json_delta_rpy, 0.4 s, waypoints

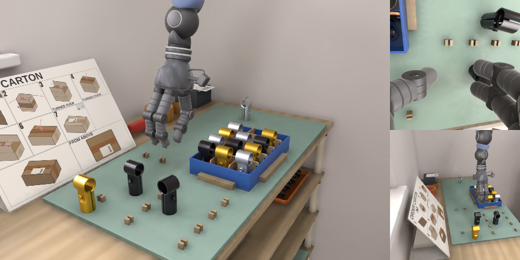R 397 -816 140, 24 3 -97, 97 10 24, 42, tips 0 -33 177, 15 32 178, -15 31 179. Base. Camera 949 -264 470, -70 -60 -38, -65 76 -1

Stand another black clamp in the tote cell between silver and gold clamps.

{"arm": {"position": {"x": 76.6, "y": -32.9, "z": -11.9}, "rotation": {"roll": -0.3, "pitch": 0.3, "yaw": -0.6}, "thumb": {"thumb_x": 0.0, "thumb_y": -0.1, "thumb_z": 0.0}, "index": {"index_x": 0.0, "index_y": 0.1, "index_z": -0.1}, "middle": {"middle_x": 0.0, "middle_y": 0.1, "middle_z": -0.1}}}
